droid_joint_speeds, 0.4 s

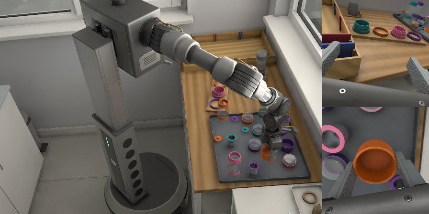R joints 66 90 -114 84 -42 4 -59, 240 -701 98, 0 0 -100, -57 -82 0, 62. L joints 4 31 -26 90 -41 17 16, 446 123 113, 38 -91 -17, -92 -39 0, 110. Torso joints 911. Base. Camera -691 -1180 1305, 45 59 -68, 74 -67 -9

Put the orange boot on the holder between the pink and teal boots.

[0.17, -0.02, 0.32, 0.65, -0.50, -0.43, 0.47, 0.53, -0.01, 0.00, 0.00, 0.01, 0.00, 0.00, 0.00, 0.00, 0.000, 0.000, 0.000, 0.000]
